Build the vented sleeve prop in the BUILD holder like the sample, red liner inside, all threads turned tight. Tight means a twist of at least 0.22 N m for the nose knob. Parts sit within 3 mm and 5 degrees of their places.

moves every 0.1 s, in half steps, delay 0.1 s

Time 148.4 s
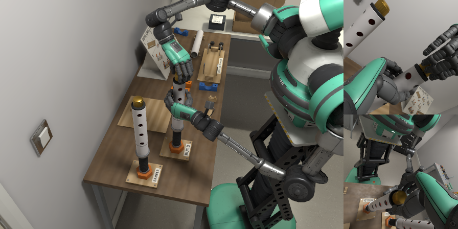C544 R512663478500600499583500444046t514516625i521577626m504577625r488577622l472579609e549618546 L510685476490500599599500510042t515486625i521429625m504428625r488428621l473431609e609703387

R498498501503414501500
hold
R502500504503492501500
hold
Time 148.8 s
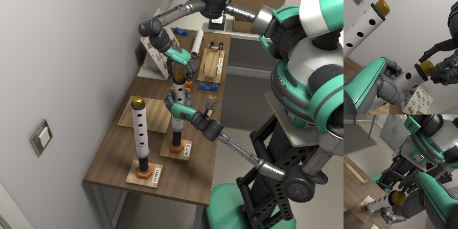C544 R512663478500600499600500501046t514516625i521577626m504577625r488577622l472579609e543618534 L510685476490500599599500510042t515486625i521429625m504428625r488428621l473431609e609703388

hold
hold
hold
R500500496503500501500t501506500i500494500m500495500r500495500l501495500
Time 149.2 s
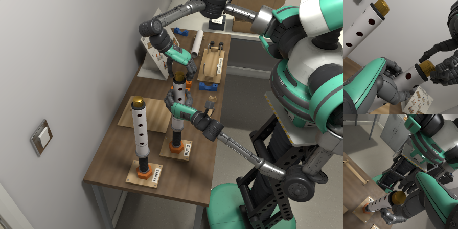C544 R512663478500600499600500501046t514516625i521577626m504577625r488577622l472579609e543618534 L510685476490500599599500510042t515486625i521429625m504428625r488428621l473431609e609703387

R500502496t501507500r500494500
Ri500493500m500495500r500494500l500495500
Rt500502500i500493500m500495500r500494500l500495500 Lt502466492l499502500
Rt500499500i500493500m500495500r500494500l500495500
